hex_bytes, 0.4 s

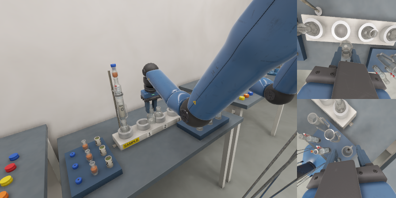R 349 349 868, -50 87 3, 6 0 100, 61. L -20 359 708, -8 98 16, 89 0 45, 31. Camera 533, -4 39 92, 100 9 0

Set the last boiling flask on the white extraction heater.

8008008008008008005AEA566A68717FB7ED800C6B
